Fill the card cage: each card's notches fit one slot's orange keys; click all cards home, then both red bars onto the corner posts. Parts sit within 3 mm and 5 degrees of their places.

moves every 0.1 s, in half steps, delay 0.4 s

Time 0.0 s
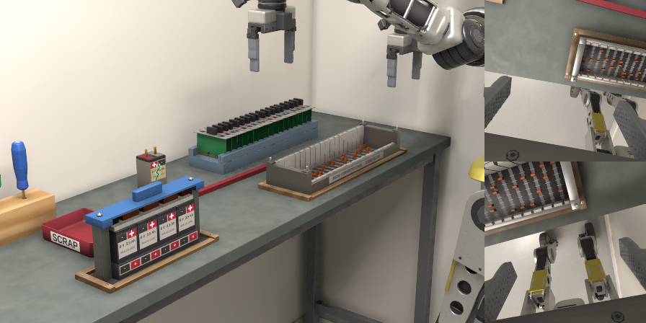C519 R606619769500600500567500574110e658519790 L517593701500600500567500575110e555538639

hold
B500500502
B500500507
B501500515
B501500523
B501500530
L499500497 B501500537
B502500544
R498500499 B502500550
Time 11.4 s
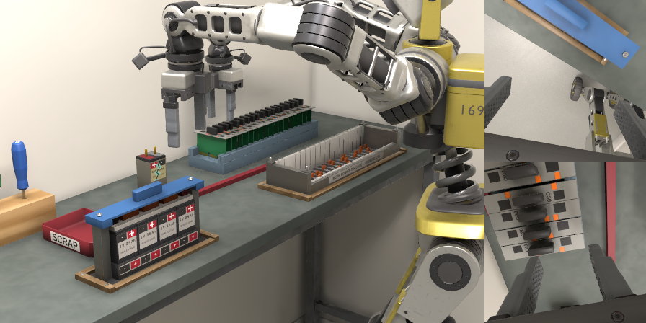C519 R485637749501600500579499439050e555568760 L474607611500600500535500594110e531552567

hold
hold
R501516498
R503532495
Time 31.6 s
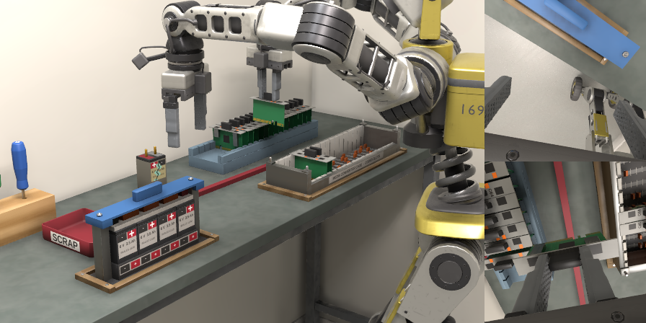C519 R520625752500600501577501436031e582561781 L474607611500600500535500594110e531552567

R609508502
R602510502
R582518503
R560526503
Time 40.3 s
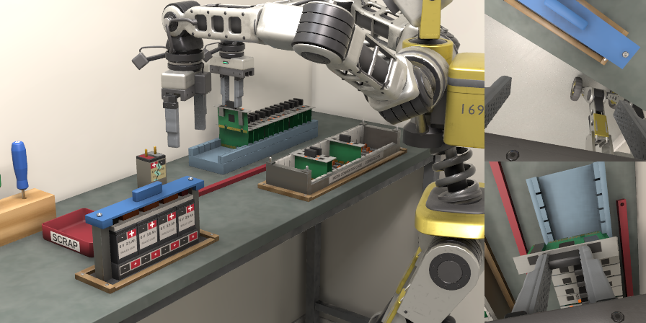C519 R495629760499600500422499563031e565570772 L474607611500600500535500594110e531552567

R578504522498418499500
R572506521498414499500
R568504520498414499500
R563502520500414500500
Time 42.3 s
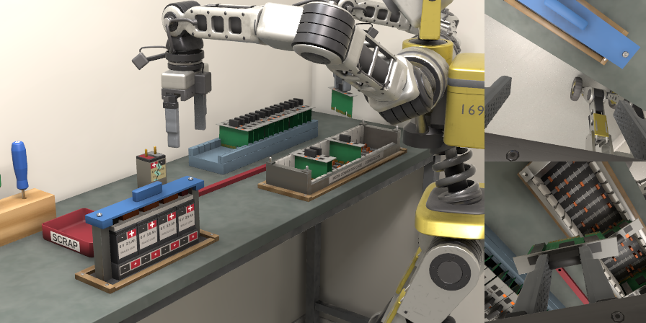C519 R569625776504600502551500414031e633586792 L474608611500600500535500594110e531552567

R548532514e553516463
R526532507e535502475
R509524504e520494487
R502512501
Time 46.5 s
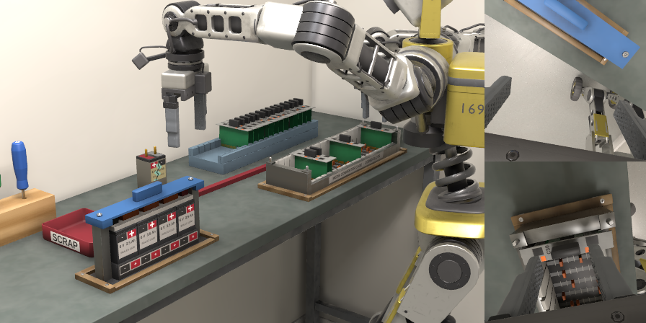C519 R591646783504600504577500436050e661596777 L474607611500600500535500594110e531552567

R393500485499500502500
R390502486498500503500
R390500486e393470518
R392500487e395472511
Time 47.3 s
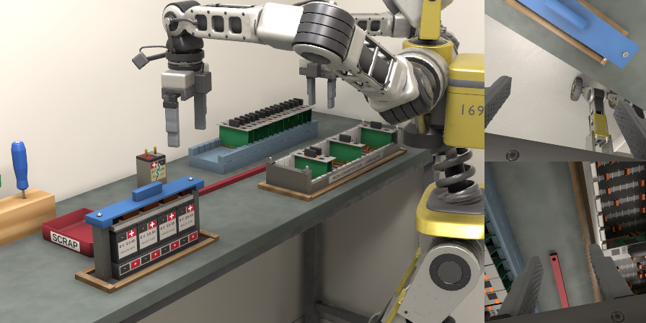C519 R551636778503600502577499437050e622586794 L474607611500600500535500594110e531552567

R392500487498500503500e404490471
R394500486e404496464
R401500488
R413500491
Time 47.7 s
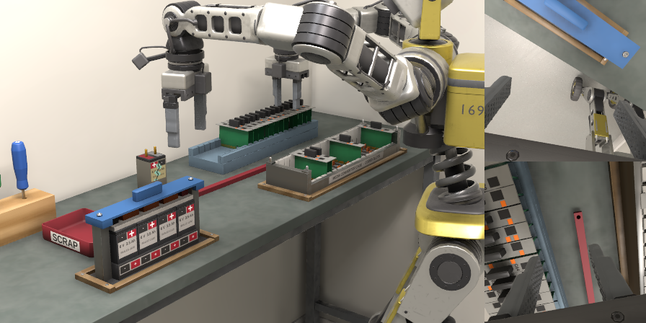C519 R527636774502600501577499436050e599581792 L474607611500600500535500594110e531552567

R429500492
R448500495
R465500499
R481500500
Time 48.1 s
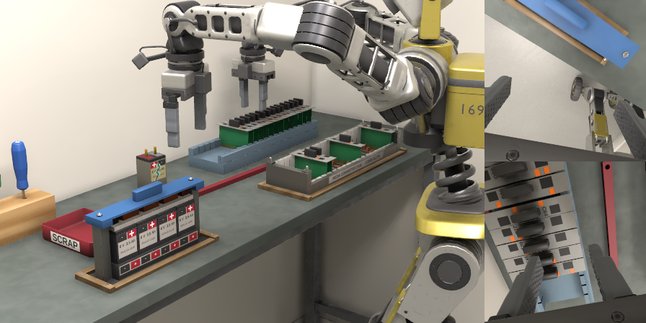C519 R505636771501600500577499436050e578580785 L474607611500600500535500594110e531552567

R493500500
hold
hold
R500518500
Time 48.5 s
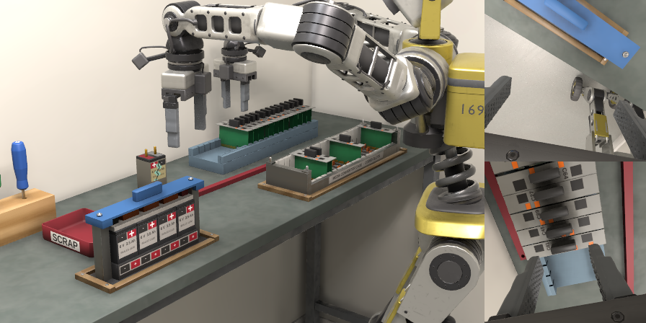C519 R495636770501600500577499436050e567581777 L474607611500600500535500594110e531552567

R499536502
R499544502500498500500
R500542500
R499532497
R500520500
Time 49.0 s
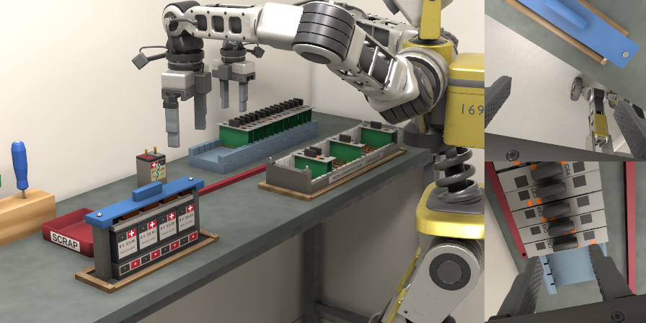C519 R495637770500600500577500436050e566581777 L474607611500600500535500594110e531552567

R499508502
R500504500
hold
R500500500500500500460
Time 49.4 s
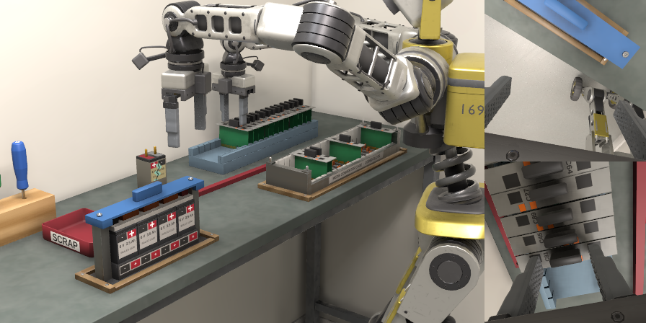C519 R495646770500600500578500437050e566585777 L474607611500600500535500594110e531552567

R500500500500500500460
R500500500500500500468
hold
R500494500
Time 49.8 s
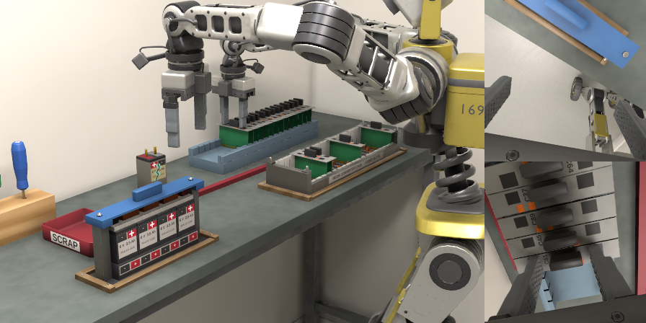C519 R494647770500600500578500437050e566586777 L474607611500600500535500594110e531552567

R503470499
R505442496
R520420484
R540414468
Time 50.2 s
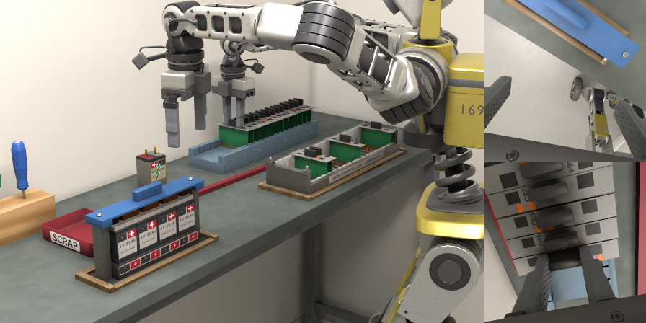C519 R494647770500600500578500437031e566586777 L474607611500600500535500594110e531552567

R562426457
R579448451501500498500e557468530
R594474454
R604492458502502497500
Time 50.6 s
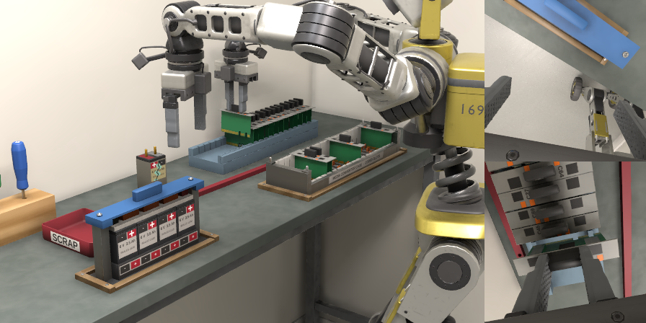C519 R497634768500600500578500437031e568581778 L474608611500600500535500594110e531552567

R608502463
R608506465502500497500
R610506467502500494500
R608506465e563502517
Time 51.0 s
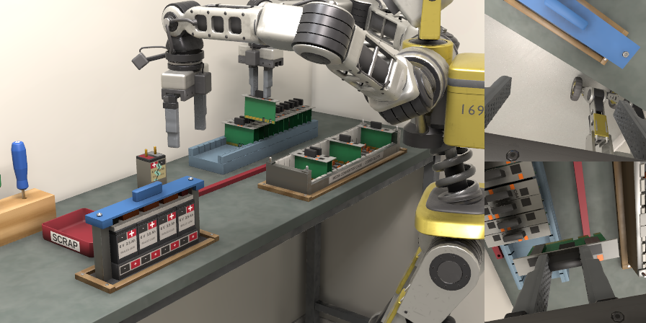C519 R515625758500600501578501437031e579575784 L474608611500600500535500594110e531552567

R606508466502500497500e562500514
R599510469
R580520476
R558528480
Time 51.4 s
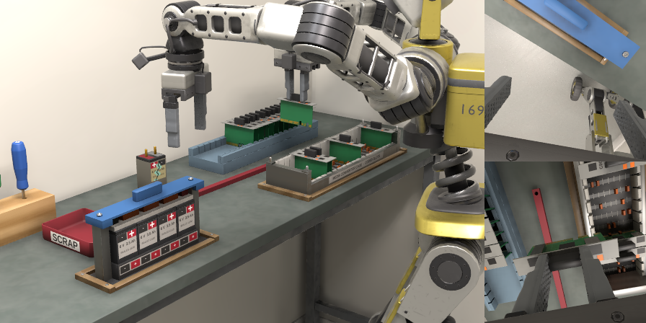C519 R538625751502600503577501437031e594576790 L474607611500600500535500594110e531552567

R534530489
R515526495
hold
R501504498
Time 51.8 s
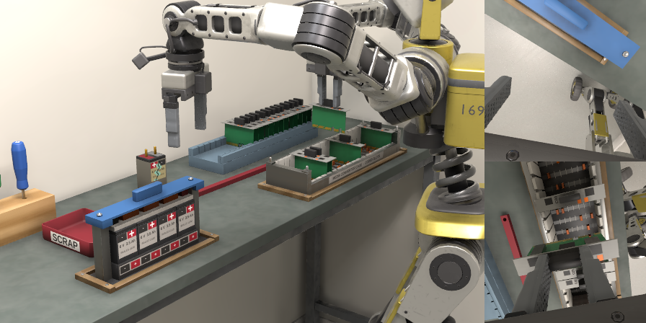C519 R557629745503600505577501437031e606577793 L474607611500600500535500594110e531552567

hold
R500500500
R500502500
R499518502
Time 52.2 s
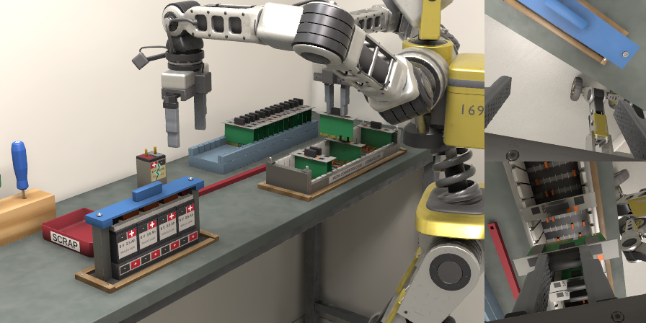C519 R560633744503600504577500437031e608580793 L474607611500600500535500594110e531552567

R498534499
R500536500
R500530500
R498528503
R496532502
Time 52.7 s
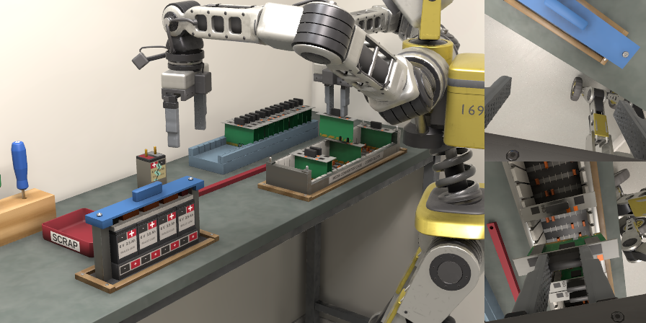C519 R560634744503600504577500437031e608580793 L474607611500600500535500594110e531552567

R496536502502500501500
R497536501
R500536500
R500534500500500500500
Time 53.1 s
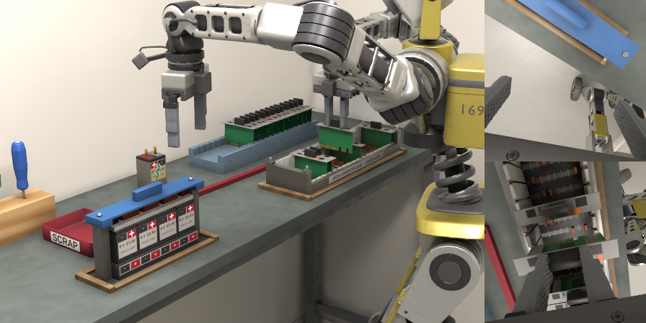C519 R560642744503600504577500437031e608583794 L474607611500600500535500594110e531552567

R501532498
R501528498e494504498
R500526500e496502499 Le500498500
R500532500
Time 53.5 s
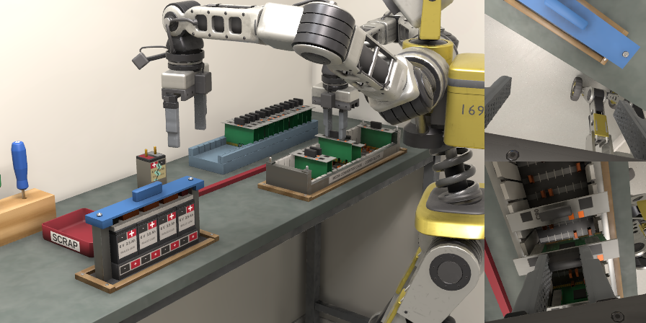C519 R559649744503600505577501437031e607586794 L474607611500600500535500594110e531552567

R500534500
R500532500
R500520500
R500510500
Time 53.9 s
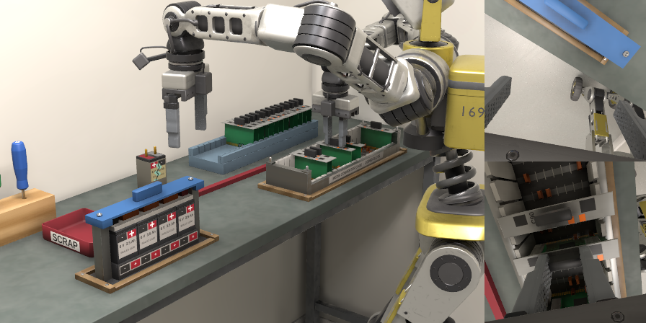C519 R559653744503600505577501437031e606587794 L474607611500600500535500594110e531552568

R500502500
R500496500
R500494500
hold
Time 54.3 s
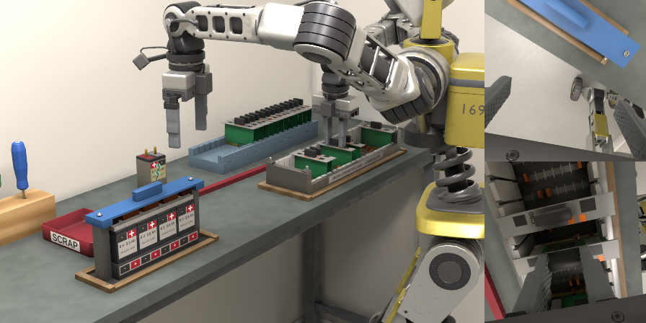C519 R559654744503600505577501437031e606587794 L474608611500600500535500594110e531552567

hold
R498494499498498499519
hold
hold
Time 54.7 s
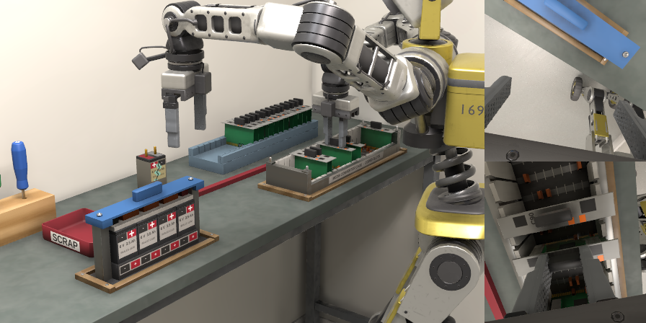C519 R559654744503600505577501437031e606587794 L474607611500600500535500594110e531552567

hold
R502484501
R499450502
R482430510
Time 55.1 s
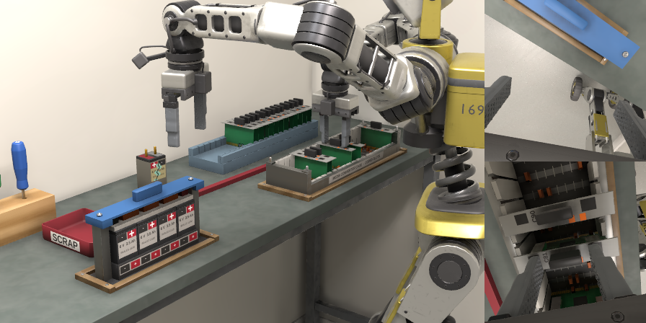C519 R559653744503600504578500437050e606587794 L474607611500600500535500594110e531552567

R451428523
R424448536499502502500
R406474546e459480493
R400492552497500501500
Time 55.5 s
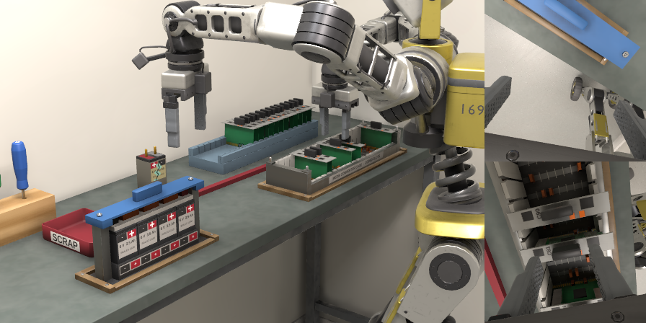C519 R559646745503600504578500437050e607585794 L474607611500600500535500594110e531552567

R397498552496500502500
R397500552
R397500552498500503500
R398500551
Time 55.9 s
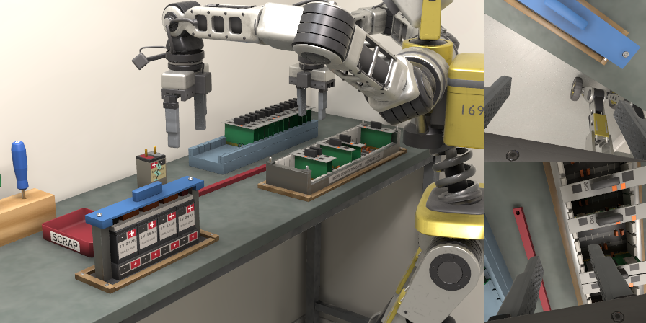C519 R542637753503600503577500437050e601580793 L474608611500600500535500594110e531552567

R401502550499500504500
R408502545e433498468
R424502539
R443500530
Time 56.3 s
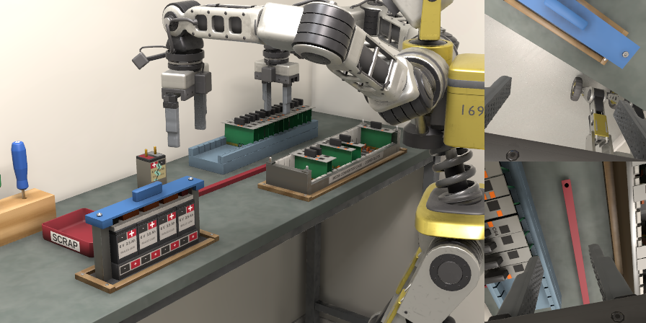C519 R520636764501600500577499437050e589580789 L474607611500600500535500594110e531552568

R463502521
R478502512
hold
R497500501500500500500
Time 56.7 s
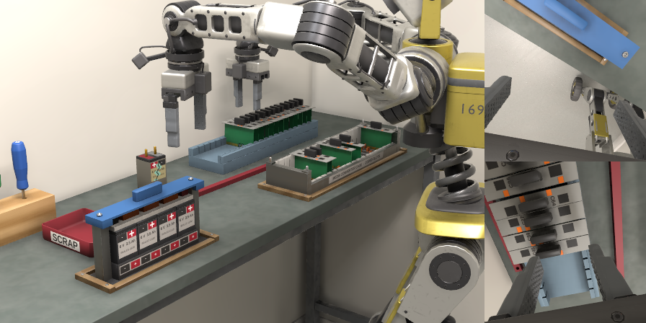C519 R502636773500600500577500436050e575580783 L474607611500600500535500594110e531552567

hold
hold
R500520500
R499538497
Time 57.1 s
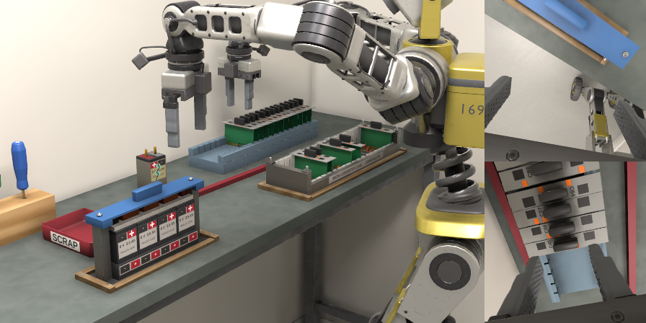C519 R498636775500600500577500437050e570581780 L474608611500600500535500594110e531552567

R499546497
R498542499
R500532500
R500520500
